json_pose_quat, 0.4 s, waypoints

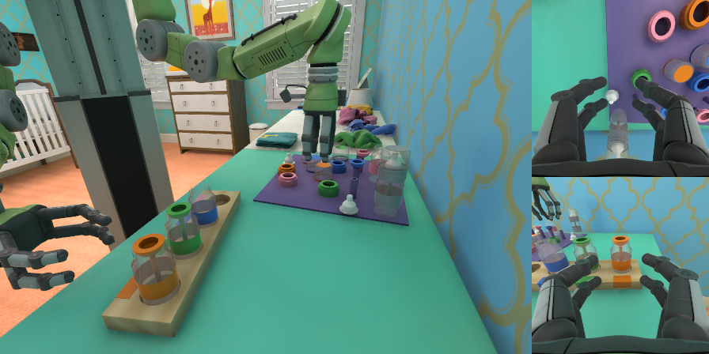R 551 20 96, 51 85 -14, 86 -52 0, 61, tips 18 -38 147, 18 38 147, -18 38 147, -18 -38 147. L 461 475 137, 0 -1 -100, -72 70 -1, 39, tips 18 28 147, 18 -27 147, -18 -27 147, -18 27 147. Base. Camera 925 160 322, -85 33 -40, 38 92 -5
{"right": {"position": [0.551, 0.020, 0.096], "rotation": [0.323, -0.659, -0.371, -0.569], "gripper": 0.061, "thumb": [0.018, -0.038, 0.147], "index": [0.018, 0.038, 0.147], "middle": [-0.018, 0.038, 0.147], "ring": [-0.018, -0.038, 0.147]}, "left": {"position": [0.461, 0.475, 0.137], "rotation": [0.001, 0.390, -0.921, 0.007], "gripper": 0.039, "thumb": [0.018, 0.028, 0.147], "index": [0.018, -0.027, 0.147], "middle": [-0.018, -0.027, 0.147], "ring": [-0.018, 0.027, 0.147]}, "base": [0.000, 0.000, 0.000]}

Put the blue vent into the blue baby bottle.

{"right": {"rotation": [0.323, -0.658, -0.371, -0.570], "index": [0.018, 0.039, 0.147], "middle": [-0.018, 0.039, 0.147], "ring": [-0.018, -0.039, 0.147]}, "left": {"position": [0.430, 0.619, 0.128], "rotation": [0.000, 0.426, -0.905, 0.000], "gripper": 0.040, "index": [0.018, -0.028, 0.147], "middle": [-0.018, -0.028, 0.147]}}
